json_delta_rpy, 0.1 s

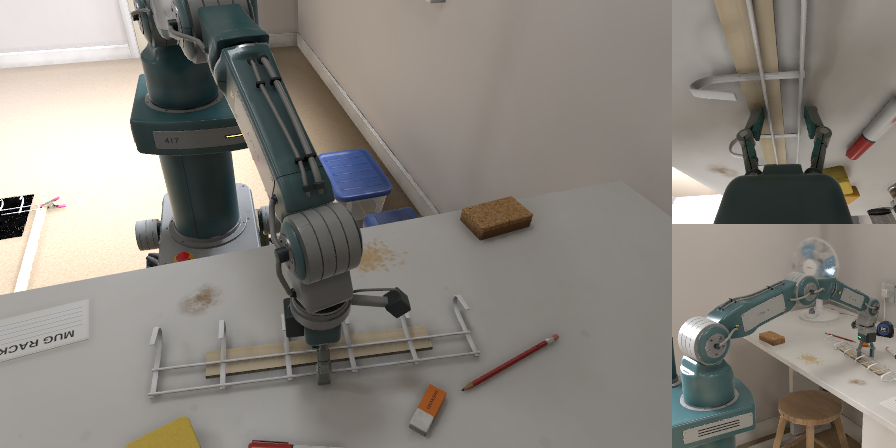R 696 162 15, 0 1 -100, 100 -7 0, 44. Camera 1046 83 534, -75 20 -63, 23 97 3

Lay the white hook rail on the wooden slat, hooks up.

{"arm": {"position": {"x": -0.3, "y": -0.5, "z": 0.4}, "grip": 0.74}}
